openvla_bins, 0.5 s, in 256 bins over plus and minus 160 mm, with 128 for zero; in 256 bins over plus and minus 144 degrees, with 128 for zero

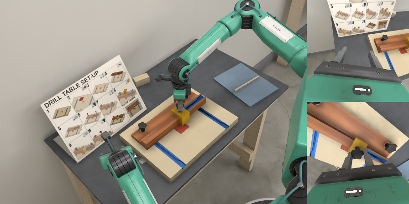R 119 13 1453, 8 69 72, 11 -73 68, 35. L -148 187 1216, -25 -2 97, 92 -31 23, 70. Base. Camera 2013, -7 -69 -72

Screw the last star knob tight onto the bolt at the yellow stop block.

131 127 129 127 124 123 59 128 128 128 128 128 128 162 128 128 128
